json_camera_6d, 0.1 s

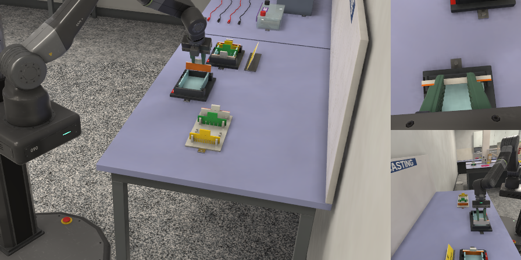R 13 -281 2108, 7 52 85, 97 15 -18, 31. Base. Camera 945, 4 -85 -52
{"arm": {"position": [0.013, -0.281, 2.108], "rotation": [0.223, -0.838, 0.499, 0.972, 0.152, -0.180], "gripper": 0.031}, "base": [0.000, 0.000, 0.000]}

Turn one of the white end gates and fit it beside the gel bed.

{"arm": {"position": [0.013, -0.273, 2.112], "rotation": [0.224, -0.837, 0.499, 0.972, 0.153, -0.180], "gripper": 0.000}, "base": [0.000, 0.000, 0.000]}
